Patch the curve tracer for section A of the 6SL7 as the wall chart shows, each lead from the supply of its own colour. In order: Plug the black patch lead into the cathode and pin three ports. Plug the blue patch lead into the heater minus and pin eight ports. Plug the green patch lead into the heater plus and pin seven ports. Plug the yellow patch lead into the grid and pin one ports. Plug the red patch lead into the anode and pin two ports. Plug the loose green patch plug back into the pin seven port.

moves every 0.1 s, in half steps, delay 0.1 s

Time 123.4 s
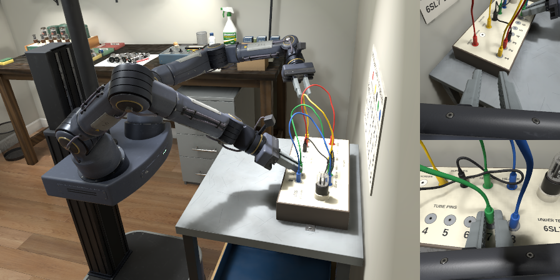C527 R552637468583554487484500401011e450559442 L574615550505554416400499493022e498594628

hold
hold
R498512500500500500500
R498520500
R498524500500500500500
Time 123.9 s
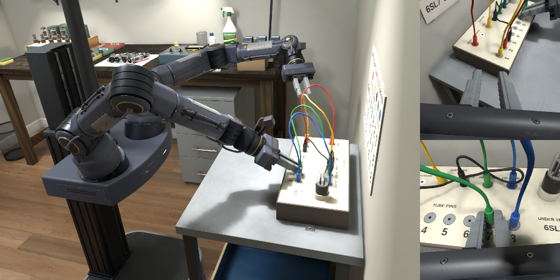C527 R552638468584553487484500401011e450560442 L574615550505554416400499493022e498594628

R498526500
R498526500
hold
R498510498
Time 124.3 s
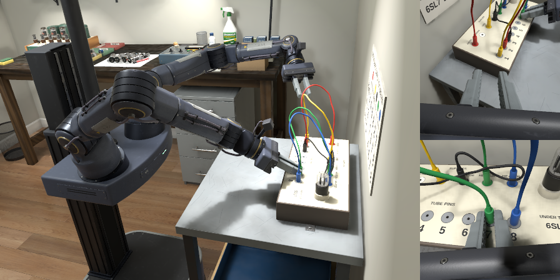C527 R552640468584552486484500401011e451562441 L574615550505554416400500493022e498594628

R498504498501500504511
R498502500
hold
hold
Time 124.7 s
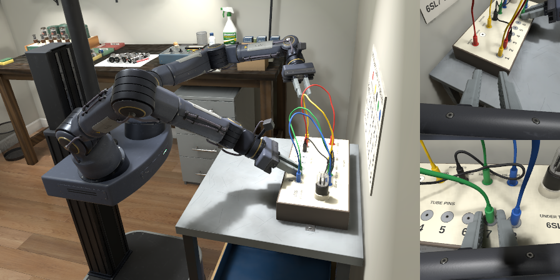C527 R552640468584553486484500401022e451562441 L574616550505555416400499493022e498594628

hold
hold
hold
R472482501
R444466504
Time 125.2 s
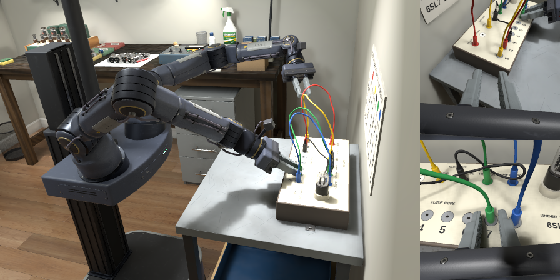C527 R552640468584553486484500401022e451562442 L574615550505554416400499493022e498594628

R426454505
R416450507500498500500
R412450508500490502500
R411454504502482502500
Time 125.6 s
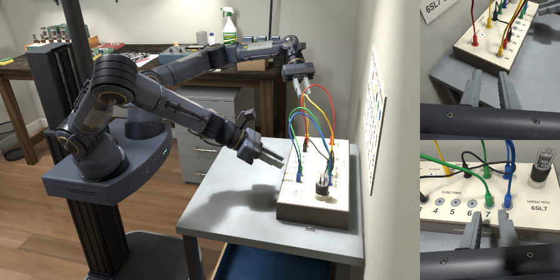C527 R537631470584553487485500401022e440551440 L574615550505554416400499493022e498594628

R409456502502476502500
R411460500500472502500
R420468496500470502500
R432478494500474502500
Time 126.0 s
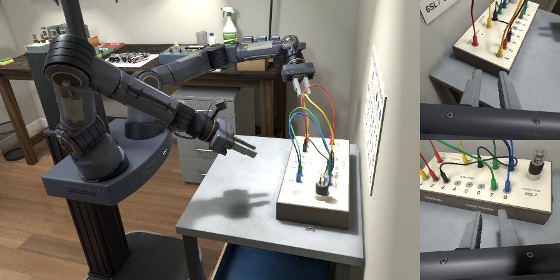C527 R518622471584554501501500400022e418540439 L574615550505554416400499493022e498594628

R460488495500484502500
R486496499
hold
hold
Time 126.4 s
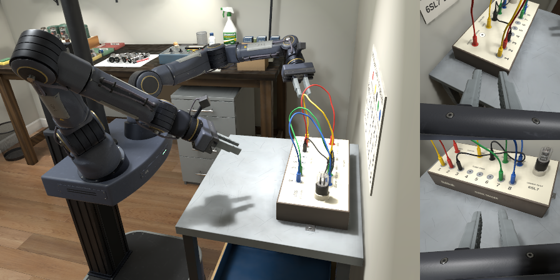C527 R509619470583555512514500401022e406537438 L574615550505555416400499493022e498594628

hold
hold
hold
hold
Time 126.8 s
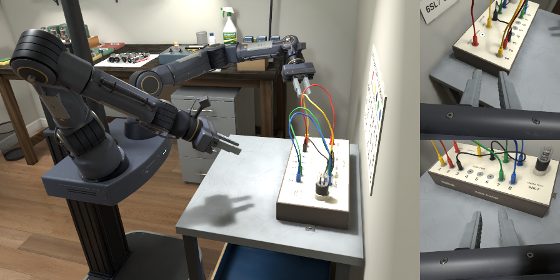C527 R509619470583555512514500401022e406537438 L574615550505555416400499493022e498594628

hold
hold
hold
hold
